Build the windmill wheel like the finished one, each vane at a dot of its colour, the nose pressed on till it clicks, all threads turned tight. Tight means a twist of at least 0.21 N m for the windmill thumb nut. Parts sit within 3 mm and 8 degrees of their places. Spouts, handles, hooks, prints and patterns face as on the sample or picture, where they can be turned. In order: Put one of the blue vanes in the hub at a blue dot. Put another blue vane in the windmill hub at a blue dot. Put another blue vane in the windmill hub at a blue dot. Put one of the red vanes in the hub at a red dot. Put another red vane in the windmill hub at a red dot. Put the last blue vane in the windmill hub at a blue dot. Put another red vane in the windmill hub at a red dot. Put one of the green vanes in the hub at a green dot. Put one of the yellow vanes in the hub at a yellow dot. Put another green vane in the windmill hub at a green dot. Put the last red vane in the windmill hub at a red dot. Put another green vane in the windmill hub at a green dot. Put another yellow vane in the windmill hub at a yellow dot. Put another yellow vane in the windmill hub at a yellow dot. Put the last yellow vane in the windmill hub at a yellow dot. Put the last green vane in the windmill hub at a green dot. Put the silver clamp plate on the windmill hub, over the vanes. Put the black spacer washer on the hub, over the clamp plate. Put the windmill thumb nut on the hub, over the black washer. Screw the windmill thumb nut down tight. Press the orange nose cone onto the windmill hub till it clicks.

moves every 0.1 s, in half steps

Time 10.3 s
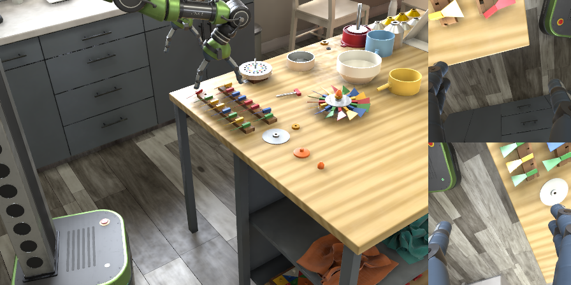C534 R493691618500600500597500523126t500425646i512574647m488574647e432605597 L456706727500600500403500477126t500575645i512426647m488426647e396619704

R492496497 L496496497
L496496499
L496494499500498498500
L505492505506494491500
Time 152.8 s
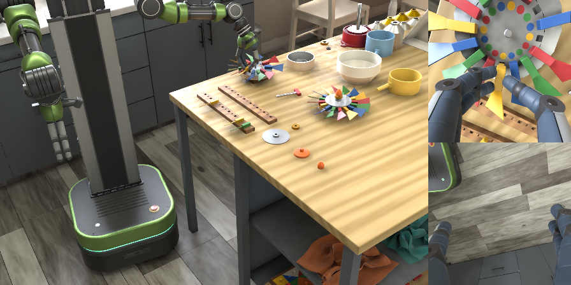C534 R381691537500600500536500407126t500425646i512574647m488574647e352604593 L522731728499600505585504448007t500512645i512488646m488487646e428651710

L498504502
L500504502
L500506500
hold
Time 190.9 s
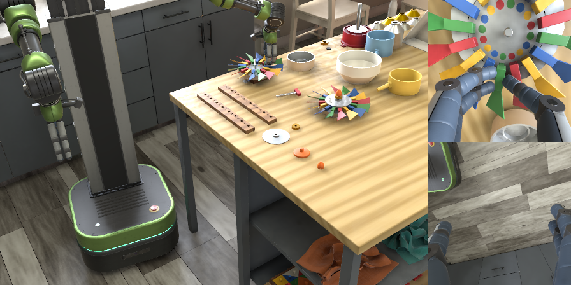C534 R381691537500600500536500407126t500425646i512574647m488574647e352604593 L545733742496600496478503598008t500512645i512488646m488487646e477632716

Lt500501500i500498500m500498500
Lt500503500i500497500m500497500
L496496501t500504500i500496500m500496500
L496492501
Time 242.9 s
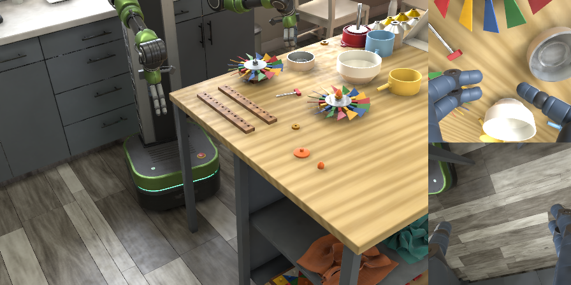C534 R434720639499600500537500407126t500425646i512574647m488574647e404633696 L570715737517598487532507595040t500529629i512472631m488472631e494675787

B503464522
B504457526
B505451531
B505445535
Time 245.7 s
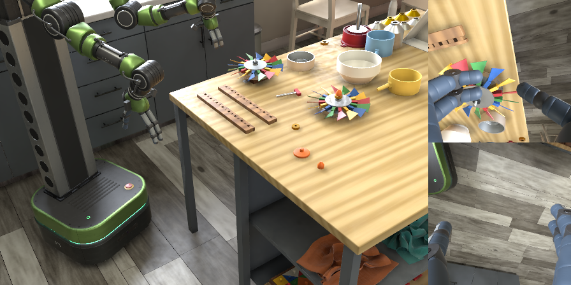C534 R428720589500600500581500441126t500425646i512574647m488574647e373633620 L491714744521598498476507597040t500529629i512472631m488472631e400675746

B528487502
B532485503
B536484504
B540482504
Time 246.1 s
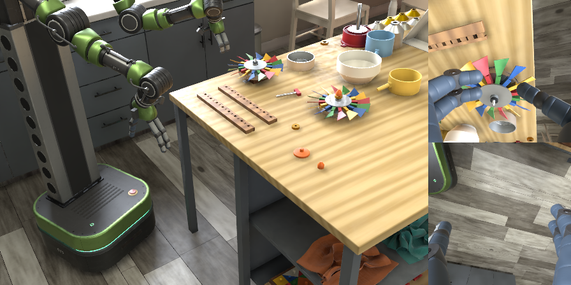C534 R436720576500600500581500442126t500425646i512574647m488574647e381633608 L497714732521598499476507597040t500529629i512472631m488472631e407675734

B544481504
B546479504
B549478504
B552477505
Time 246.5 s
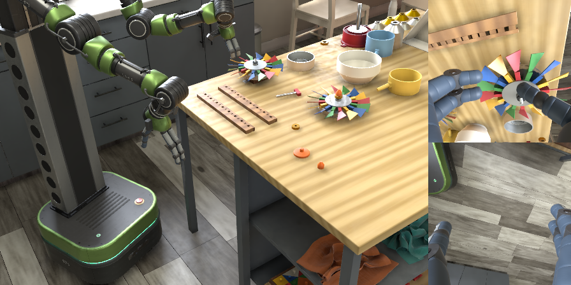C534 R448720559500600500582500443126t500425646i512574647m488574647e393633590 L508714716521598499474507596040t500529629i512472631m488472631e418675716

B554476505
B555475505
B556475505
B557475505
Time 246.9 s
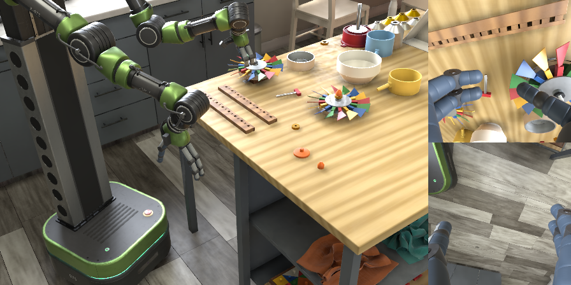C534 R464720538500600500583500444126t500425646i512574647m488574647e408633569 L521714696521598499473507596040t500529629i512472631m488472631e430675695

B557475505
B556475505
B555475506
B554476505
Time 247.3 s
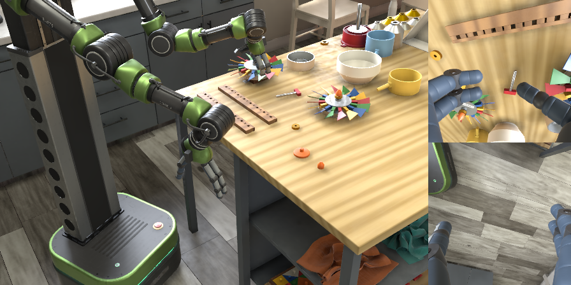C534 R480720518500600500584500445126t500425646i512574647m488574647e424633547 L535714676521598500471506596040t500529629i512472631m488472631e444675674

B553477505
B550478504
B548478505
B545480504
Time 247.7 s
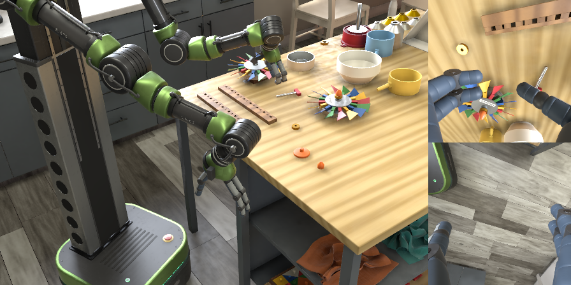C534 R495720499500600500584500446126t500425646i512574647m488574647e438633528 L547714659521598500470506595040t500529629i512472631m488472631e456675655

B542481504
B537483503
B533485503
B529487503
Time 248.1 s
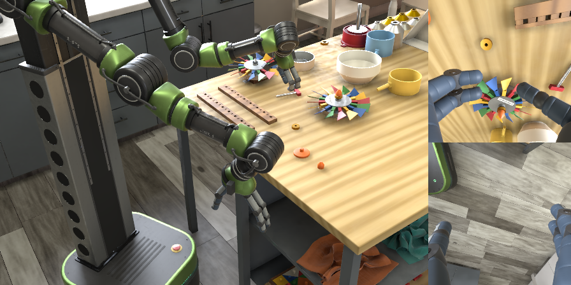C534 R506720485500600500585501447126t500425646i512574647m488574647e449633514 L557714645521598500469506595040t500529629i512472631m488472631e466675641

B525489503
B521491502
B516493501
B510495501
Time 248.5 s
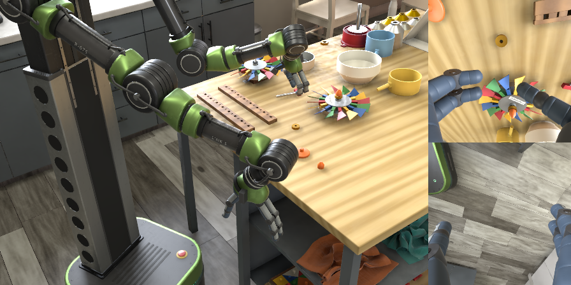C534 R513720478500600500585500448126t500425646i512574647m488574647e455633506 L562714638521598500468506595040t500529629i512472631m488472631e471675633

B505498501
hold
hold
hold
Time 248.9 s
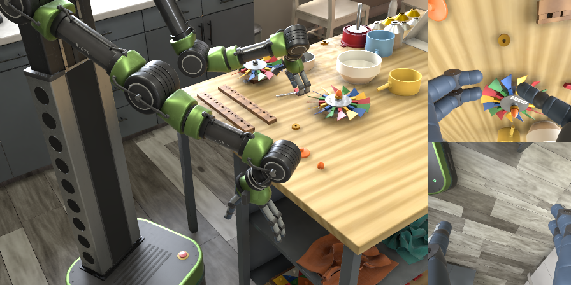C534 R513720477500600500585500448126t500425646i512574647m488574647e456633505 L563714637521598500468507595040t500529629i512472631m488472631e472675632

hold
hold
hold
hold
